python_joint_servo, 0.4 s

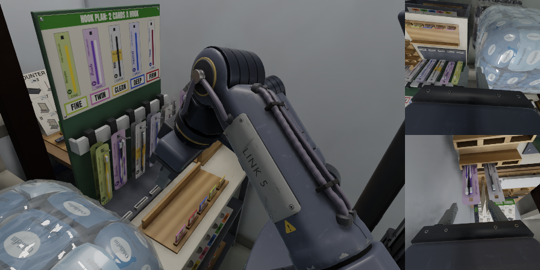R joints 4 48 -45 33 37 63 -36, 720 -456 266, 64 0 -77, -1 100 -1, 72. L joints -50 -17 -13 90 -34 97 26, 327 249 415, 40 0 -92, 0 100 0, 17. Torso joints 387. Base. Camera 124 518 721, 39 -75 -54, -86 -50 8
right.servo_j([0.069, 0.838, -0.793, 0.568, 0.652, 1.100, -0.628])
right.gripper.move(0.072)
left.servo_j([-0.874, -0.304, -0.227, 1.574, -0.590, 1.687, 0.453])
left.gripper.move(0.017)
torso.move(0.387)
base.move(0.000, 0.000, 0.000)

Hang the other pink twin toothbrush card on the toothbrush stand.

right.servo_j([0.101, 0.887, -0.779, 0.514, 0.661, 1.088, -0.618])
left.servo_j([-0.874, -0.305, -0.227, 1.574, -0.590, 1.688, 0.453])
